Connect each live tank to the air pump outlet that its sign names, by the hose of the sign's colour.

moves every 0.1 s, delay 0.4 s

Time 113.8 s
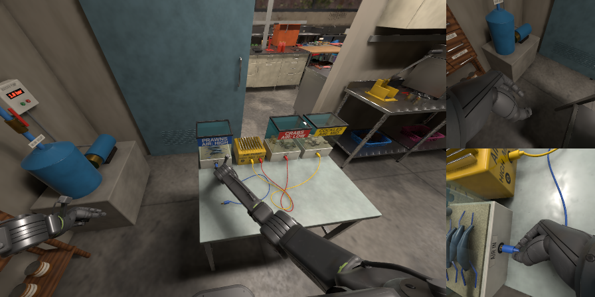C543 R491662378441541570564577509000t512529605i514547606m505536563r492534555l483533550e541617282 L387636306551577538583466456015t513480604i513441605m505464562r492466556l482467550e370546224

R500497504t500506499i501493498r500500498l500500498
R499497506t501507498i501491497m500500497r500500498
R498497508t502508498i502490497r500500498l500501498
R498497509t502509497i502488496m500500497r500500498
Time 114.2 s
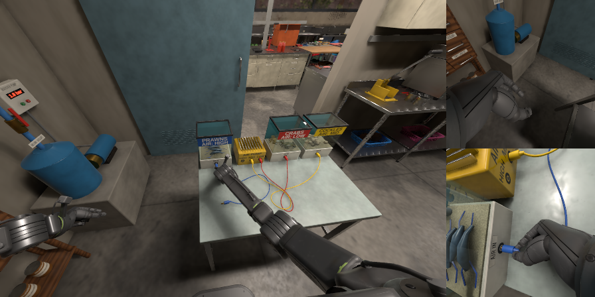C543 R491662378441541570564576508000t512530604i514546606m505536559r492534552l482533548e541617282 L387636306551577538583466456015t513480604i513441605m505464562r492466556l482467550e370546224

R497497511t502510497i502487495r500500498l500501498
R497497512t502508498i502488496m500501498r500501499e496490511
R497497513m500501500e496489512
R497497513t503507498i502488496l500500501
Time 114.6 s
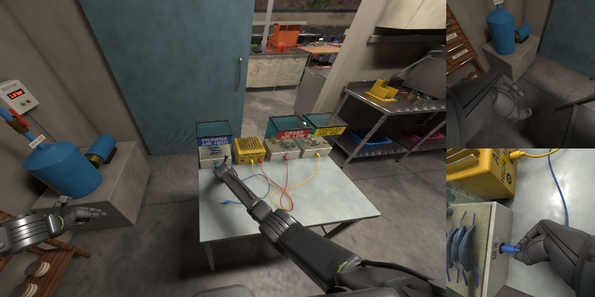C543 R491662379441542569564576508000t511531604i513547606m505536556r492534550l482534545e539616284 L387636306551577538583466456015t513480604i513441605m505464562r492466556l482467550e370546225

Rm500500501
hold
hold
R500498503t503506498i502489496m500500501r500500501
